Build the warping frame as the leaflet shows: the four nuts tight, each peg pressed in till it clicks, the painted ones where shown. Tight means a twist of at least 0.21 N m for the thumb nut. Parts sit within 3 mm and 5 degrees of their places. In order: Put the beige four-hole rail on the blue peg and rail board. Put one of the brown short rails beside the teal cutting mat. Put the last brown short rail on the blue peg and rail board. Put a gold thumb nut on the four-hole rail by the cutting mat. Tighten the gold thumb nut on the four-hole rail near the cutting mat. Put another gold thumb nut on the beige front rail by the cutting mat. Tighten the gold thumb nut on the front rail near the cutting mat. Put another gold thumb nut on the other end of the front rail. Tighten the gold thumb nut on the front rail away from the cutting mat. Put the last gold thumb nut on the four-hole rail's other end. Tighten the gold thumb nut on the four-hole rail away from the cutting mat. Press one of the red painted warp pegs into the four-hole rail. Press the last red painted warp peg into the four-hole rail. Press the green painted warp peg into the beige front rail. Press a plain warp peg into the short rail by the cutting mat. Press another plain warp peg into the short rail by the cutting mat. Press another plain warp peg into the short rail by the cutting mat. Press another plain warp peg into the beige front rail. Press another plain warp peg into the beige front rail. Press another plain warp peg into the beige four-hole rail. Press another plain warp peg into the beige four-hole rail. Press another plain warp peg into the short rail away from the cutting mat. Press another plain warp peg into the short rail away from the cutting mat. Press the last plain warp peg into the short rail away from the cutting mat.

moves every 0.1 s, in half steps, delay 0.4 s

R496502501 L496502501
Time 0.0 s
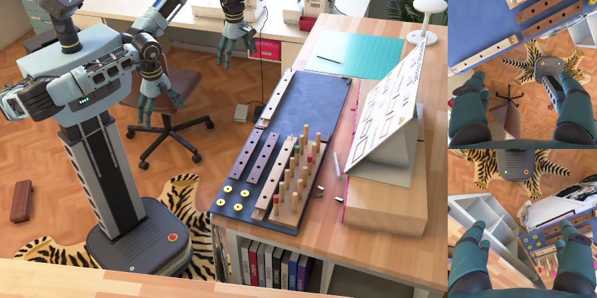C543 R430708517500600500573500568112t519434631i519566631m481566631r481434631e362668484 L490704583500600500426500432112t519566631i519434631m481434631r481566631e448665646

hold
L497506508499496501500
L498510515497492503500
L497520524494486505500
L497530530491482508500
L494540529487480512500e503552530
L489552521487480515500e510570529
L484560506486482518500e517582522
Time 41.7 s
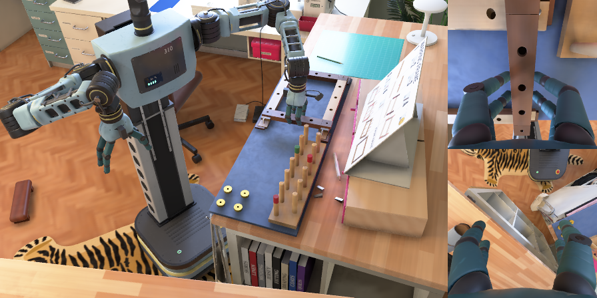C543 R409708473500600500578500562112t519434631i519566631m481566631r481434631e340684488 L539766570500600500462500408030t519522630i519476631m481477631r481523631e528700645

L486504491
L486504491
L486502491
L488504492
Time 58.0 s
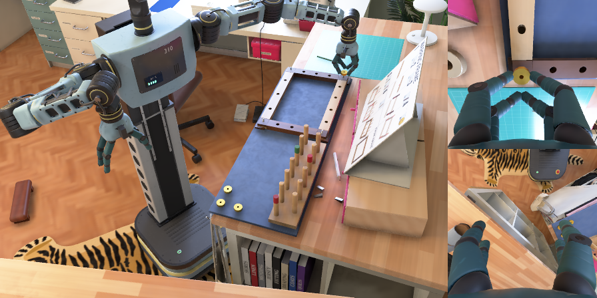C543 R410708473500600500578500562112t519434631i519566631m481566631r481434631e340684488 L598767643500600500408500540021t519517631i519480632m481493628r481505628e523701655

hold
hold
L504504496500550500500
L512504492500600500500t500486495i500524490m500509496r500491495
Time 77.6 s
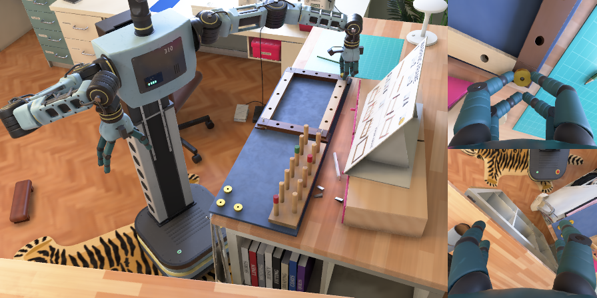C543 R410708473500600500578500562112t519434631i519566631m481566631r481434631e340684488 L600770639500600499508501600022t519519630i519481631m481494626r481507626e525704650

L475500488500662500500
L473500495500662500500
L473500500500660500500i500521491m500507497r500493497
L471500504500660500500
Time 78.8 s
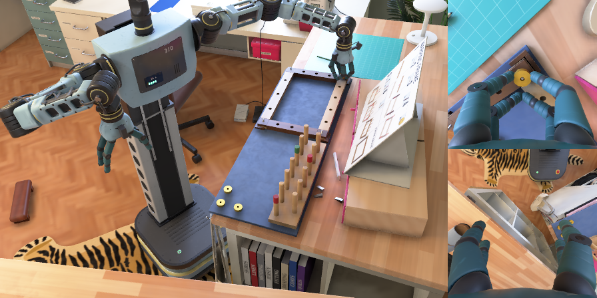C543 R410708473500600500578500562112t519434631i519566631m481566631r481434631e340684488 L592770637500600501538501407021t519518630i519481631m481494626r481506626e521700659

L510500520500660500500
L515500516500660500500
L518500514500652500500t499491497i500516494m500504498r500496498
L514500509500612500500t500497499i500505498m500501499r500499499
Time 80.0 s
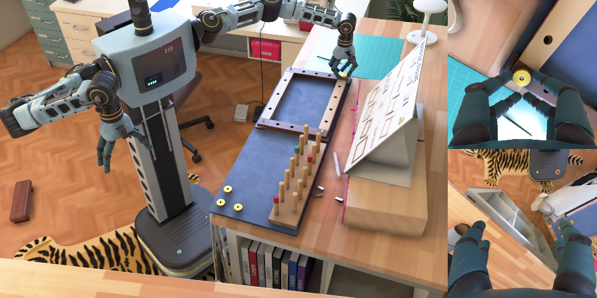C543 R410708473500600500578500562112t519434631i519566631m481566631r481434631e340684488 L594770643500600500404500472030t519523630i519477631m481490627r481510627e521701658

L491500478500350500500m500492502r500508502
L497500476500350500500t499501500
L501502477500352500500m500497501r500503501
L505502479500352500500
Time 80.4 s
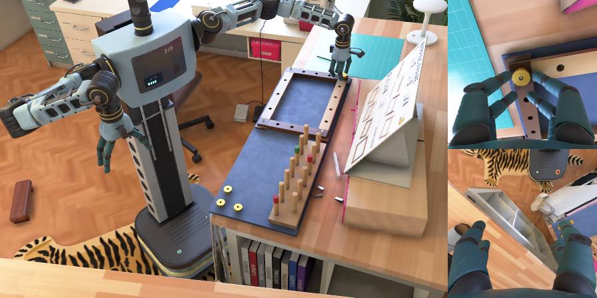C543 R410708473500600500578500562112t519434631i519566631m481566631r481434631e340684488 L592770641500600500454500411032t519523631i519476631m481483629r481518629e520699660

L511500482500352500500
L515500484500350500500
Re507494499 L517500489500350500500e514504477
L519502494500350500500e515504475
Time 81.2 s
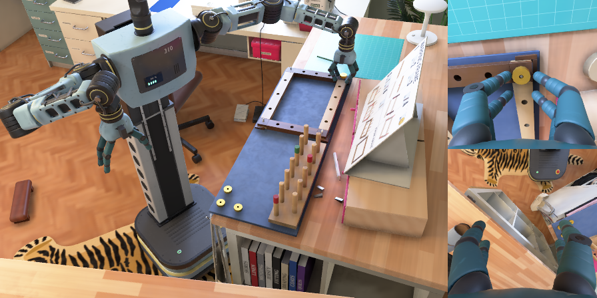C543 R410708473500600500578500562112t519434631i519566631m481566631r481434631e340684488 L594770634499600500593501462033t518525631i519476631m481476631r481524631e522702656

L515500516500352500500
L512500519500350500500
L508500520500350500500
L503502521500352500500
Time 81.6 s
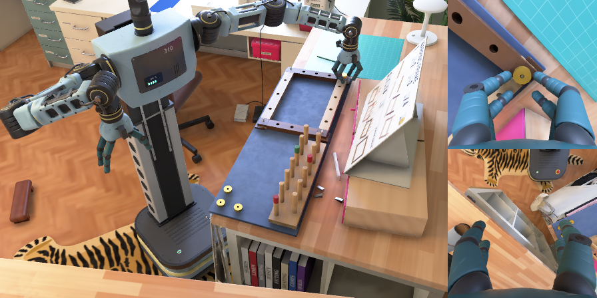C543 R410708473500600500578500562112t519434631i519566631m481566631r481434631e340685488 L598770635499600500590501543033t518525631i519476631m481476631r481524631e524703652

L499502523500352500500t500495500i500505500m500505500r500495500
L495502524500352500500
L490500522500358500500t500495500i500505500m500505500
L489500515500396500500t500499500i500502500m500502500
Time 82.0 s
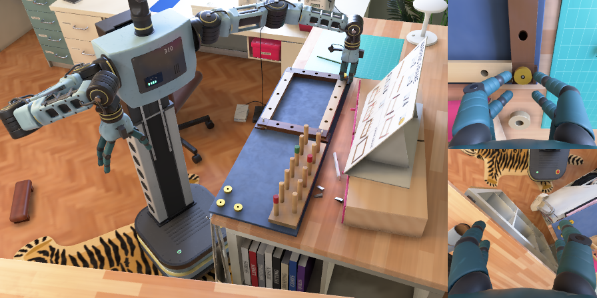C543 R410708473500600500578500562112t519434631i519566631m481566631r481434631e340685488 L600770637499600499539501592033t518525631i519476631m481476631r481524631e526703649

Lt500493497i500511496m500510496r500490496
Lt500487495i500520492m500519492r500481492
Lt500486495i500522491m500519492r500481492
Lt500493498i500513496m500504499r500496499
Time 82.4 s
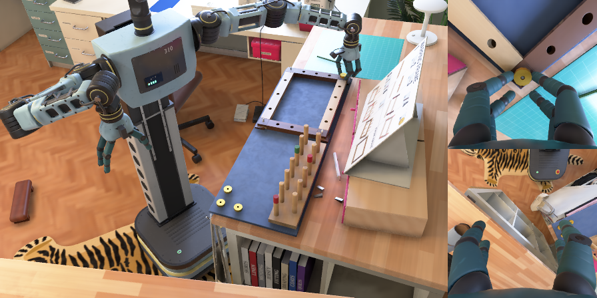C543 R410708473500600500578500562112t519434631i519566631m481566631r481434631e340685488 L599770641500600499452500588025t518521631i519480631m481481631r481520631e525703651

Lt500495498i500510497m500496502r500504502
L500500500500506500500i500509497
L503500494500544500500i500509497m500497501r500504501
L505500487500588500500t501495499i500508497m500497501r500503501
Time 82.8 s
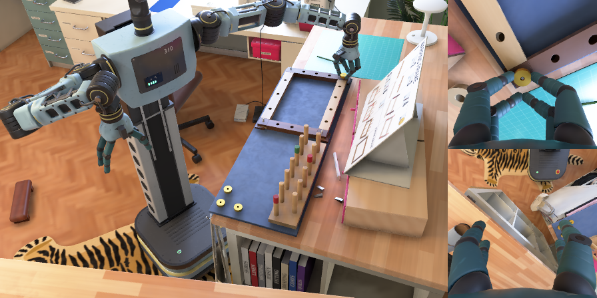C543 R410708473500600500578500562112t519434631i519566631m481566631r481434631e340685488 L599770642500600499438500578022t518519630i519481631m481494626r481507626e524703652

L505500482500622500500i500509497m500499501r500501501
L501500480500638500500t500493498i500511496m500501499r500498499
L498500477500644500500t500492497i500513495m500504498r500496498
L494500478499644499500t500490497i500514495m500505498r500495498
L490500480499646499500t500489497i500516494m500506498r500494498
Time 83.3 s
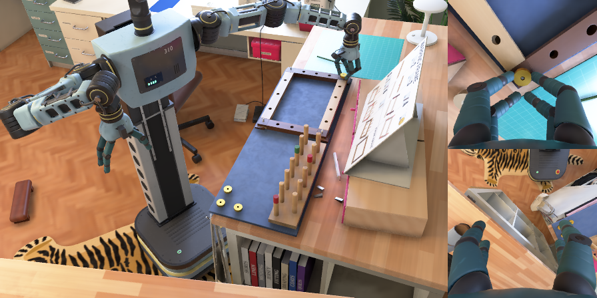C543 R410708473500600500578500562112t519434631i519566631m481566631r481434631e340685488 L600770641500600499454500589023t518520630i519481631m481490628r481511628e525703651

L485500481499646499500t500488496i500518493m500506498r500494498
L482500484500646500500
L479500486501646499500t499489496m500504498r500496498
L476500492500646500500
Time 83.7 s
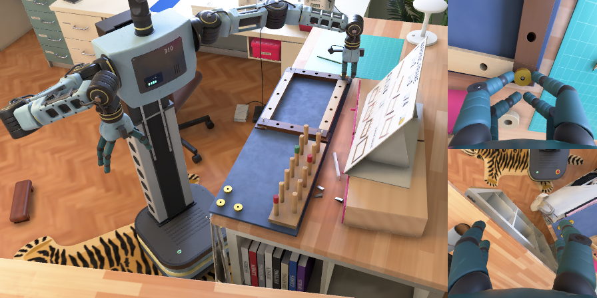C543 R410708473500600500578500562112t519434631i519566631m481566631r481434631e340685488 L600770637499600500529501596022t519520630i519481630m481492627r481508627e526704649

L475500496500646500500
L475500499500644500500
L476500503500644500500
L476500509500646500500
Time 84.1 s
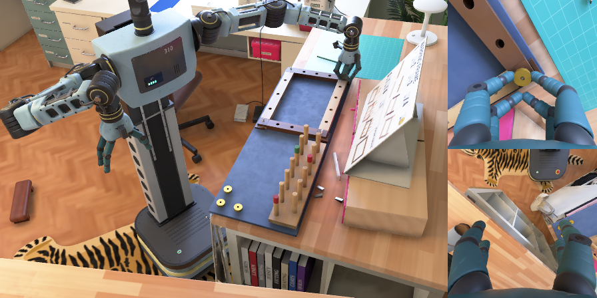C543 R410708473500600500578500562112t519434631i519566631m481566631r481434631e340685488 L598770635499600500590501544022t519519630i519481630m481494627r481507626e525703651

L478500512500646500500
L479500516500646500500
L485500519500646500500
L490500522500646500500
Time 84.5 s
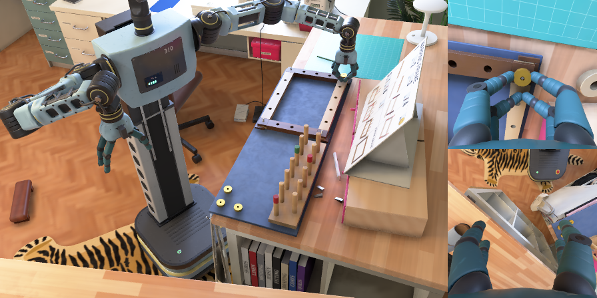C543 R410708473500600500578500562112t519434631i519566631m481566631r481434631e340685488 L594771634500600501594501466022t518519630i519481630m481494626r481507626e523702655

L493500522500638500500t500492498i501513495m500503499r500497499
L496500517500602500500t500497500i500505499m500501500r500499500
L498500510500562500500t500501500i500499500m500499500r500501500
L498500504t500503500i500497500m500497500r500503500
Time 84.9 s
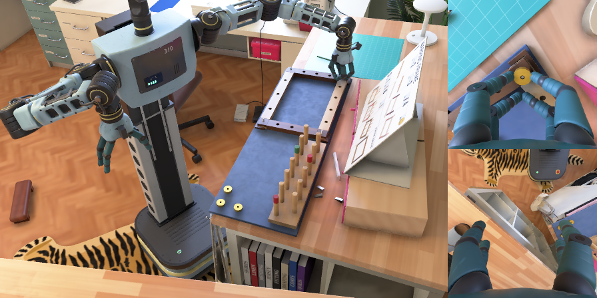C543 R410708473500600500578500562112t519434631i519566631m481566631r481434631e340685488 L592770637500600501540501408022t518519630i519481630m481494626r481507626e520700659

Lt500504500i500496500m500496500r500504500
hold
Lt500500499m500494501r500506501
Lt499500500m500490503r500509503
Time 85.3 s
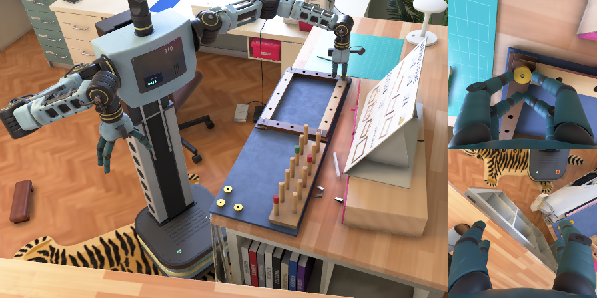C543 R409708473500600500578500562112t519434631i519566631m481566631r481434631e340685488 L591770639500600501479501402024t519520631i519480631m481493627r481507627e519699660

Lt500501500m500489503r500510503
Lm500491503r500509503
Lm500494502r500506502
Lm500496501r500504501
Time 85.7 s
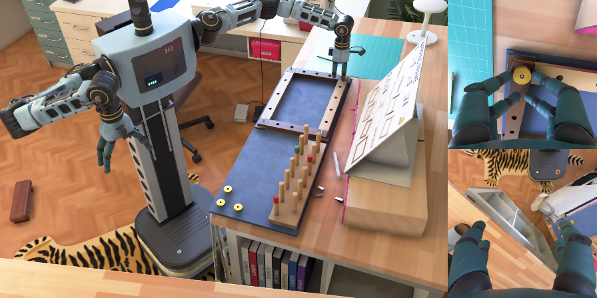C543 R410708473500600500578500562112t519434631i519566631m481566631r481434631e340685488 L591770639500600501475501403031t519523630i519476631m481489627r481511627e519699660

hold
Lr500502500
hold
hold
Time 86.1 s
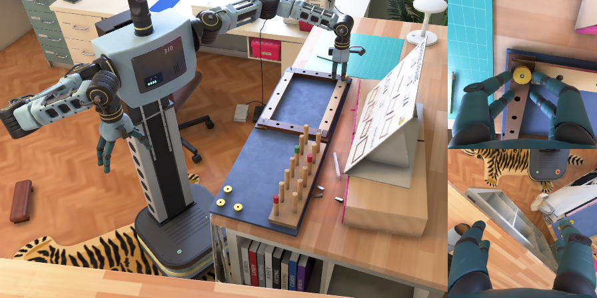C543 R410708473500600500578500562112t519434631i519566631m481566631r481434631e340685488 L591770640500600501475501403032t518524630i519476631m481479630r481521630e519699660

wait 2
L499500499t500495500i500505500m500506500r500495500
Lt500497500i500504499m500504499r500497499
L500500500500502500500t500490497i500518494m500518494r500483494
Lt500496500i500499500m500504500r500496500
Lt500502501i500498501m500502502
Lm500499503r500501503
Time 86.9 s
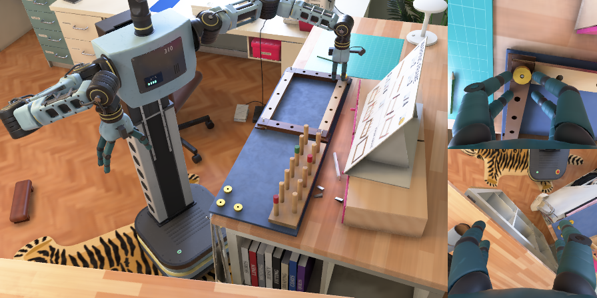C543 R410708473500600500578500562112t519434631i519566631m481566631r481434631e340685488 L591770639500600501475501403028t519522630i519478631m481478631r481523631e519699660

L497502500500502500500
L497502503500510500500r500497501
L498502504500520500500t500488496i500518494m500516493r500485494
L498500504500524500500t500477490i500534484m500530482r500471483
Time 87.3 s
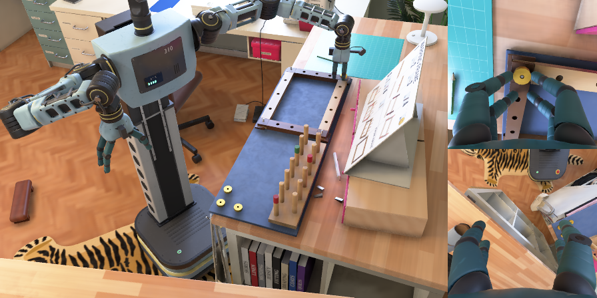C543 R410708473500600500578500562112t519434631i519566631m481566631r481434631e340685488 L591770639500600501474501403026t519521631i519478631m481485630r481516630e520699660

L498500504500524500500t500472486i500541474m500537473r500465474
L498500504500524500500i500540475m500529478r500472479
L498500504500522500500r500472480
L500500503499522499500i500540475
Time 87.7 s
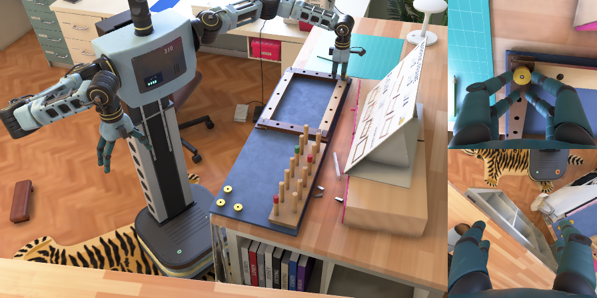C543 R410708473500600500578500562112t519434631i519566631m481566631r481434631e340685488 L591770640500600501468501405022t519519630i519480631m481493629r481508629e520699660

L500500503499524499500
L500500503500524500500
L500500503500524500500
L500500503500518500500
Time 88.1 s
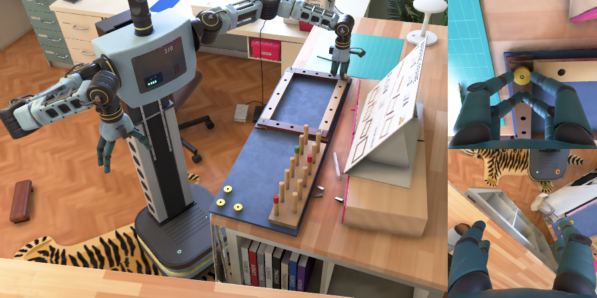C543 R410708473500600500578500562112t519434631i519566631m481566631r481434631e340685488 L592771640500600501457501409020t519518630i519481630m481496627r481506627e520699660

L499500501500514500500
L499500501500510500500
L499500501500510500500
L499500501499510499500
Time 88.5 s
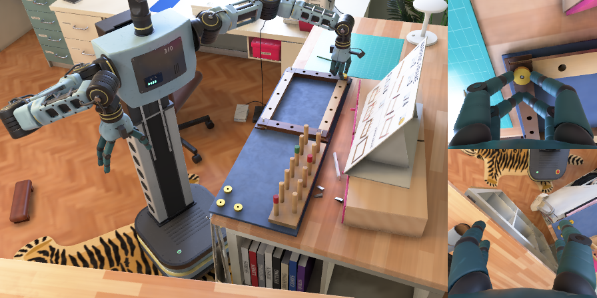C543 R410708473500600500578500562112t519434631i519566631m481566631r481434631e340685488 L592771641500600501447501415020t519518630i519481630m481496627r481506627e520699660

L499500501499510499500
L499500501499510499500
L499500501500508500500
L499500501500508500500
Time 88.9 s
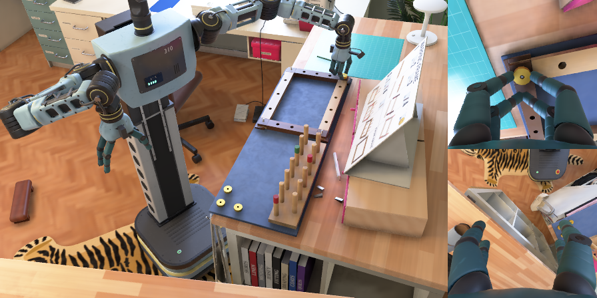C543 R410708473500600500578500562112t519434631i519566631m481566631r481434631e340685488 L592771641500600501441501419020t519518630i519481630m481496627r481506627e520700660

L499500501500510500500
L499500501500510500500
L499500501500510500500
L499500501500508500500
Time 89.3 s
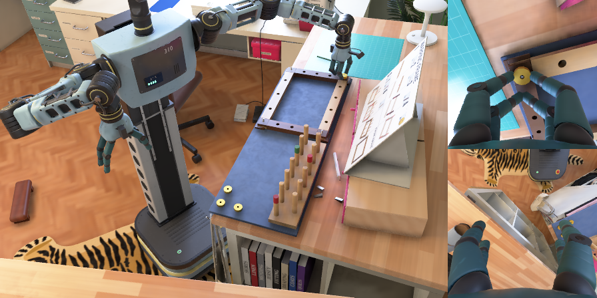C543 R410708473500600500578500562112t519434631i519566631m481566631r481434631e340685488 L592771641500600500438501422020t519518630i519481630m481496627r481506627e520699660

L499500501500510500500
L499500501500510500500
L499500501499510499500
L499500501499510499500i501540474
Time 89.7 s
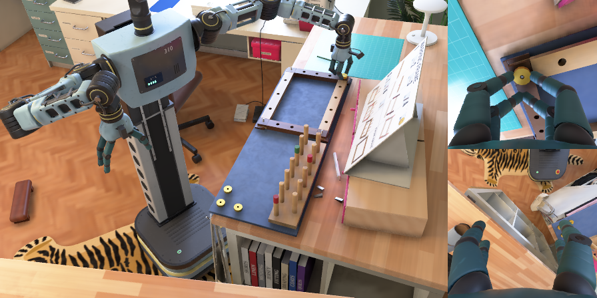C543 R410708473500600500578500562112t519434631i519566631m481566631r481434631e340685488 L592771641500600500435501424020t519518630i519481630m481496627r481506627e520700660

L499500501500510500500
L499500501500508500500i501540474
L499500501500508500500i501540474
L499500501500510500500i501540474
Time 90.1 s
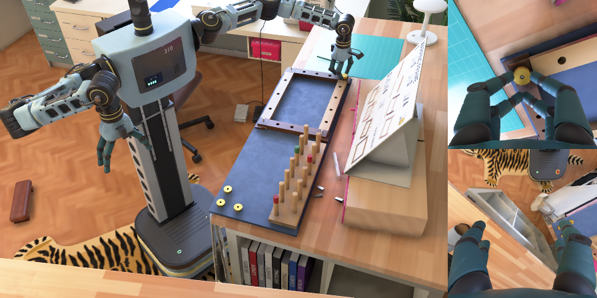C543 R410708473500600500578500562112t519434631i519566631m481566631r481434631e340685488 L593771642500600500431501427020t520518630i519481630m481496627r481506627e520700660

L499500501500510500500i502540474
L499500501500510500500i502540474
L499500501499510499500i502540474
L499500501499510499500i502540474
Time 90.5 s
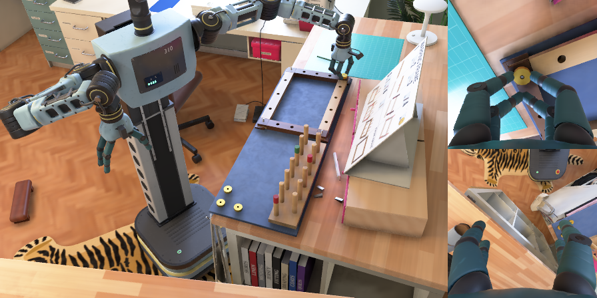C543 R410708473500600500578500562112t519434631i519566631m481566631r481434631e340685488 L593771642500600500429501430020t520518630i519481630m481496627r481506627e520700659

L499500501500510500500i502540474
L497500500500500500500i502540474
Li502540474
Li502540474
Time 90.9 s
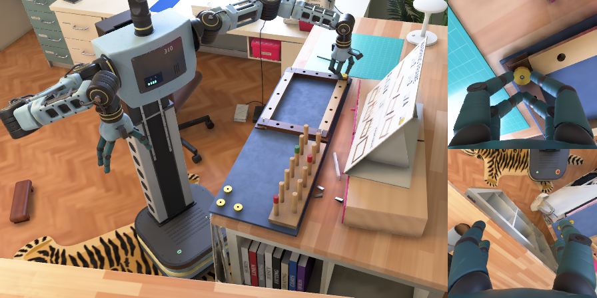C543 R410708473500600500578500562112t519434631i519566631m481566631r481434631e340685488 L593771642500600500426501433021t520518630i519481630m481496627r481506627e520700659

Li502540474
Li502540474
Lt499476489i502537478m500526481r500474482
Lt499489496i501519493m500513493r500487493
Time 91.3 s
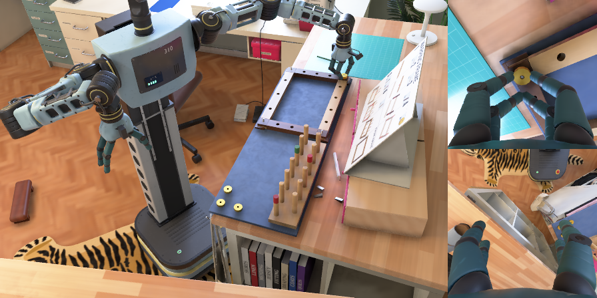C543 R410708473500600500578500562112t519434631i519566631m481566631r481434631e340685488 L593771642500600500426501433020t520518630i519481630m481496627r481506627e520700659

Lt500501500i500499500m500499500r500501500
L499498501t500503500i500497500m500497500r500502500
Lt500504500i500496500m500496500r500504500
L499496501t500507501i500494500m500486502r500512502
L496492501t499507501i500495500m500485503r500514503
L496482501t499503501i500498500m500486503r500513503
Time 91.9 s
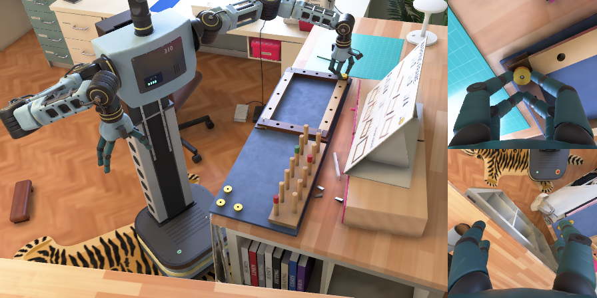C543 R410708473500600500578500562112t519434631i519566631m481566631r481434631e340685488 L593770642500600500426501433023t520519630i519480631m481495627r481507627e520700659

L494468500t499499500m500491502
L481464479500496500500r500505501
L457466453500488500500t500499500m500497500
L433476423500484500500m500498500
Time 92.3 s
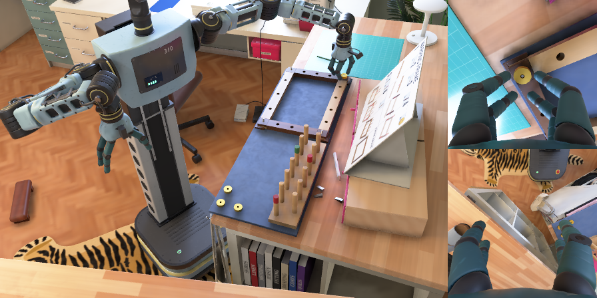C543 R410708473500600500578500562112t519434631i519566631m481566631r481434631e340685488 L593769642500600500425501434037t519527631i519474631m481482630r481518630e520700660

L414484403500484500500
L404492392500486500500r500501500
L400496388499488501500
L399500386499488501500
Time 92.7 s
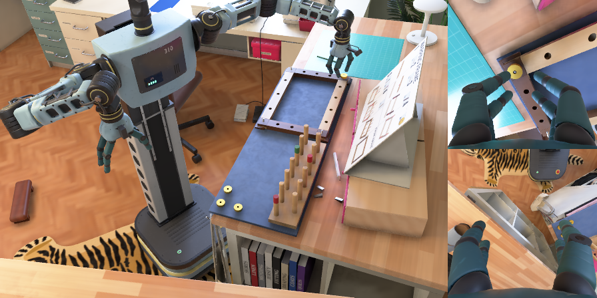C543 R410708473500600500578500562112t519434631i519566631m481566631r481434631e340685488 L589764638501600501427501431035t519525631i519474631m481476631r481524631e518697662

L399502386499486501500
L399502386499484501500
L399502386499484501500
L401502385497484503500
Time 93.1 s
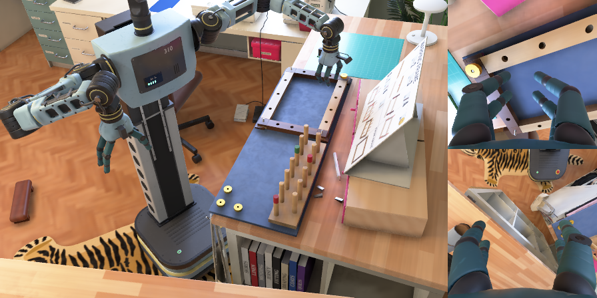C543 R409708473500600500578500562112t519434631i519566631m481566631r481434631e340685488 L577762623501600501433502426035t519525631i519474631m481475631r481525631e515694666

L401502385497484503500
L401502385499484501500
L399502386499484501500
L400502388499484501500
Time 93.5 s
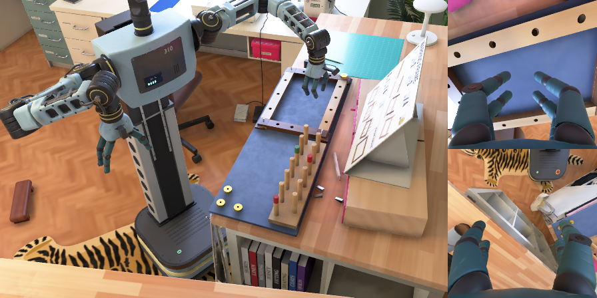C543 R409708473500600500578500562112t519434631i519566631m481566631r481434631e340685488 L560762602502600501440502420035t519525631i519474631m481475631r481525631e516695665

L400500388499484501500e539538418
L400500388499484501500
L402500386500484500500
L402502386500484500500
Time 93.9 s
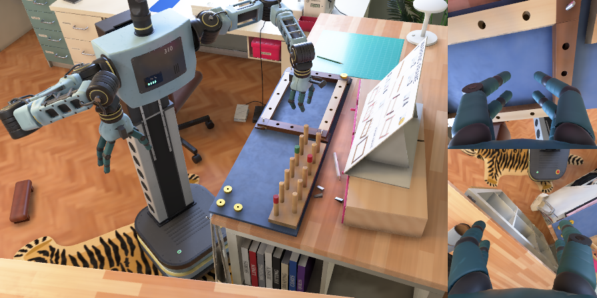C543 R409708473500600500578500562112t519434631i519566631m481566631r481434631e340685488 L544763583501600501447501415035t519525631i519474631m481475631r481525631e521700657

L402502386499484501500
L402500389497484500500
L402500389497484500500
L402500389500484500500
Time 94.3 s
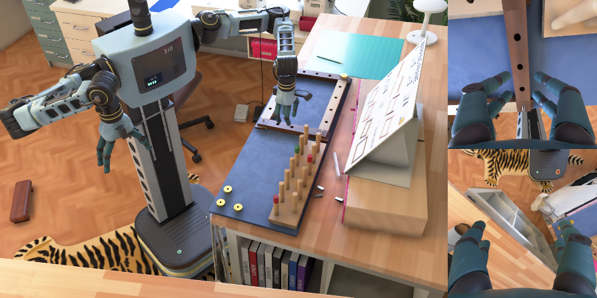C543 R409708473500600500578500562112t519434631i519566631m481566631r481434631e340685488 L528762565501600501455501411035t519525631i519474631m481475631r481525631e527707643

L400502388499486501500
L400502388497486500500
L400502388497484500500
L402502389497484500500
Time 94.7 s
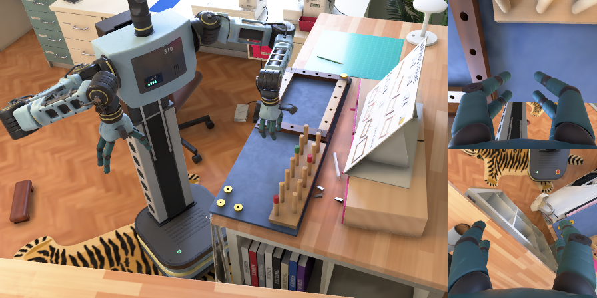C543 R409708473500600500578500562112t519434631i519566631m481566631r481434631e340685488 L513762546500600501463501407035t519525631i519474631m481475631r481525631e530714623

L402500389497486500500
L402502389497488500500
L402506389497488500500
L407512395497486500500
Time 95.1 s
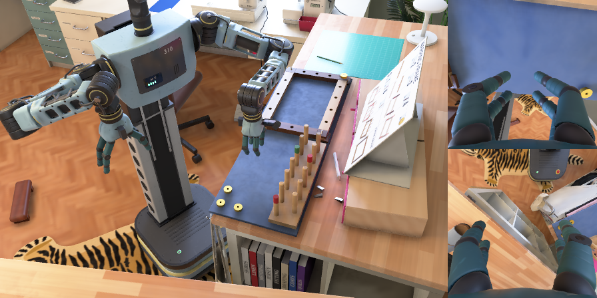C543 R409708473500600500578500562112t519434631i519566631m481566631r481434631e340685488 L499763530500600501470501405035t519525631i519474631m481475631r481525631e526718601

L415518404497486500500
L434526425497486500500
L453530448497490500500
L474526472
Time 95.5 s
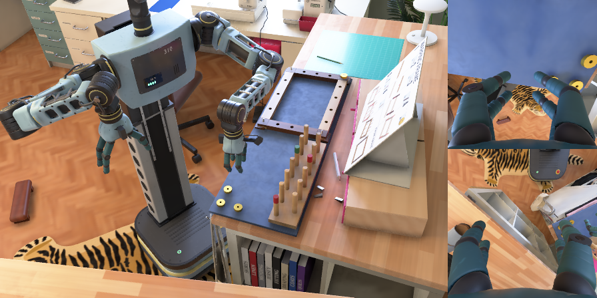C543 R409708473500600500578500562112t519434631i519566631m481566631r481434631e340685488 L482763509500600501479501402035t519525631i519474631m481475631r481525631e515718581

L489518488
L497510497497498500500
hold
hold
